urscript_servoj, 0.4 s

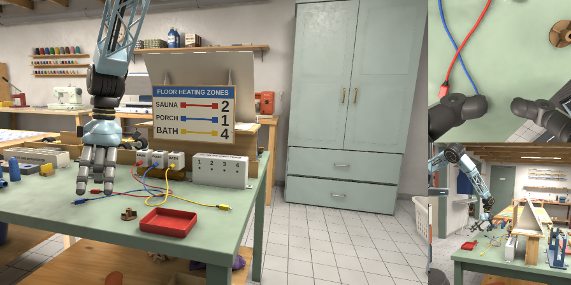R joints 12 68 43 106 -66 40 -159, 615 236 78, -9 5 -99, -65 -76 2, 25, tips 0 -26 158, 30 125 157, 0 23 160, -30 125 156. Torso joints 696. Camera 189 -426 334, 82 54 -20, 55 -84 1
servoj([0.2149, 1.1884, 0.7539, 1.8511, -1.1505, 0.6942, -2.7697])
rq_move(212)
set_thumb([0.000, -0.026, 0.158])
set_index([0.030, 0.125, 0.157])
set_middle([0.000, 0.023, 0.160])
set_ring([-0.030, 0.125, 0.156])
set_torso([0.696])

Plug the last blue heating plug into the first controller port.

servoj([0.1765, 1.2767, 0.8034, 1.8099, -1.1224, 0.7194, -2.8007])
set_index([0.030, 0.124, 0.157])
set_middle([0.000, 0.024, 0.161])
